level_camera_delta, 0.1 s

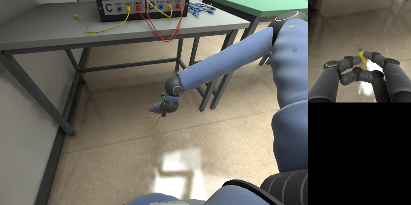R 24 664 560, -20 81 55, 98 16 11, 0, tips 0 -6 169, 15 19 177, -15 -25 119. Base. Head -14 46. Camera 1021, 0 73 69, 100 0 0

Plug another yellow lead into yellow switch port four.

R499491501t500515490i500481493m500500500 B500500500 E500500
